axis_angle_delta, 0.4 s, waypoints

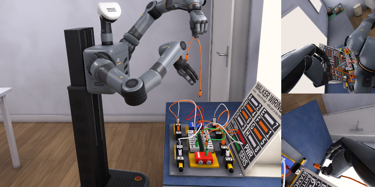R 508 -11 256, 64 -15 -75, 2 98 -18, 31, tips 17 23 124, 26 70 124, 6 71 124, -15 70 121. L 529 -18 483, 0 0 -100, -52 85 1, 0, tips 18 -38 108, 24 -50 109, 6 -45 63, -14 -43 56. Base. Camera 609 -1358 623, -26 92 -30, 97 26 -5

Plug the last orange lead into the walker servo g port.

right position: 4.3 -0.9 -5.0; rotation: 0.06 0.13 -0.99 11.4; gripper: 3.0; thumb: 0.0 0.1 0.0; index: 0.0 0.0 0.0; middle: 0.0 0.1 0.0; ring: 0.0 0.0 0.0
left position: 0.0 0.0 0.1; gripper: 0.0; thumb: 0.1 -1.1 -0.6; index: -0.1 1.0 -0.8; middle: 0.0 0.0 0.0; ring: 0.0 0.0 0.0
base: 0.0 0.0 0.0
